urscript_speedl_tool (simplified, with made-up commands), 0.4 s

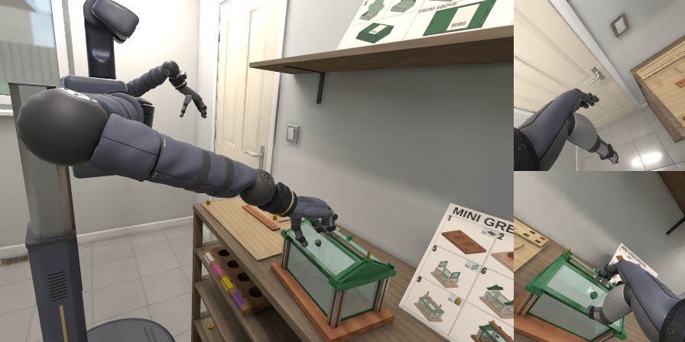R 166 303 562, 36 92 15, 84 -39 36, 48, tips 15 15 124, 24 78 125, 7 78 125, -10 41 66, -21 40 57. L -296 96 1269, 0 100 0, -79 0 -61, 96, tips 15 12 123, 21 -106 124, 4 -106 125, -13 -107 122, -28 -104 102. Base. Camera 484, 2 26 96, 100 -8 0

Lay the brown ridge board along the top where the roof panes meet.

right: speedl(in_tool([0.168, -0.021, -0.053, 0.16, 0.02, -0.06]), a=5)
right: rq_move(128)
right: set_thumb([0.000, 0.000, 0.000])
right: set_index([0.000, 0.000, 0.000])
right: set_middle([0.000, 0.000, 0.000])
right: set_ring([0.000, 0.000, 0.000])
right: set_little([0.000, 0.000, 0.000])
left: speedl(in_tool([0.000, 0.000, 0.000, 0.00, 0.00, 0.00]), a=5)
left: rq_move(0)
left: set_thumb([0.000, 0.000, 0.000])
left: set_index([0.000, 0.000, 0.000])
left: set_middle([0.000, 0.000, 0.000])
left: set_ring([0.000, 0.000, 0.000])
left: set_little([0.000, 0.000, 0.000])
set_base([0.000, 0.000, 0.000])
